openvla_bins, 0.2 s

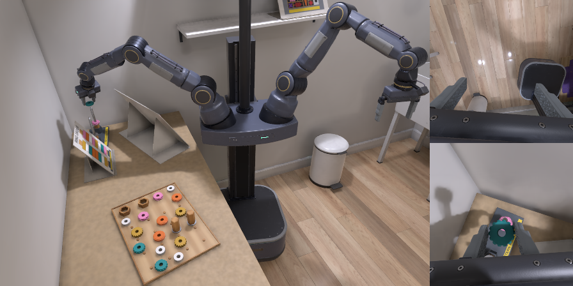R -667 -222 1609, -29 51 81, 73 -42 53, 43. L 675 -100 1150, 5 82 57, -100 9 -4, 110. Base. Camera 1730, -5 -82 -57

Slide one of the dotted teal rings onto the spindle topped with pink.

121 127 143 128 128 128 77 128 128 128 128 128 128 255 128 128 128
